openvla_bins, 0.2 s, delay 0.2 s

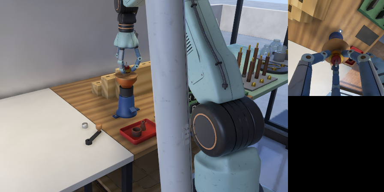R -71 -112 1065, -3 91 41, 63 34 -70, 33, tips 0 -24 147, 21 13 146, -22 12 147. Base. Camera 552, 3 -91 -42

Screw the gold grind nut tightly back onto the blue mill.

128 128 128 131 46 90 84 128 126 128 130 129 128 126 129 127 128 128 128
